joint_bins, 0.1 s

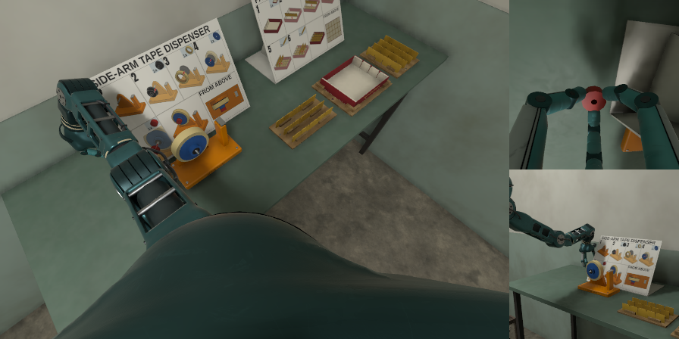R joints -31 54 47 29 -83 116, 569 337 72, 7 -10 -99, 8 -99 11, 26, tips 0 -21 151, 18 11 151, -19 11 151. Torso joints 629. Base. Camera 94 -12 706, 47 -9 -88, -18 -98 0

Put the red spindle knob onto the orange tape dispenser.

128 128 128 128 127 128 19 128 128 128 128 128 128 128 128 128 128 128 128 128
